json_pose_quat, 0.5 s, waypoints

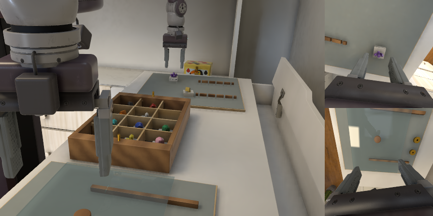R 342 -479 172, 0 0 -100, 96 27 0, 94. L 312 447 76, 0 -1 -100, -99 -12 0, 52. Base. Camera 519 -747 361, -19 91 -37, 98 22 2
{"right": {"position": [0.342, -0.479, 0.172], "rotation": [0.002, 0.604, 0.797, 0.001], "gripper": 0.094}, "left": {"position": [0.312, 0.447, 0.076], "rotation": [0.003, 0.748, -0.663, 0.003], "gripper": 0.052}, "base": [0.000, 0.000, 0.000]}

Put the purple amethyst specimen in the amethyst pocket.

{"right": {"position": [0.341, -0.479, 0.172]}, "left": {"position": [0.313, 0.445, 0.034], "rotation": [0.001, 0.749, -0.663, 0.001]}}
